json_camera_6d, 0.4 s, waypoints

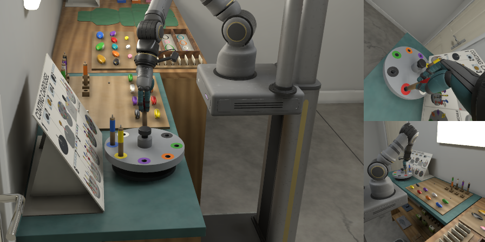R -103 -40 1587, -4 90 43, -16 42 -89, 5, tips 13 30 105, 20 45 106, 5 50 106. Base. Camera 785, 5 -90 -43
{"arm": {"position": [-0.103, -0.040, 1.587], "rotation": [0.986, 0.108, -0.125, -0.159, 0.420, -0.894], "gripper": 0.005, "thumb": [0.013, 0.030, 0.105], "index": [0.020, 0.045, 0.106], "middle": [0.005, 0.050, 0.106]}, "base": [0.000, 0.000, 0.000]}

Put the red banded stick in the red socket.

{"arm": {"position": [-0.103, -0.034, 1.588], "rotation": [0.986, 0.109, -0.123, -0.158, 0.417, -0.895], "gripper": 0.000, "thumb": [0.014, 0.036, 0.104], "index": [0.020, 0.043, 0.105], "middle": [0.005, 0.045, 0.103]}, "base": [0.000, 0.000, 0.000]}
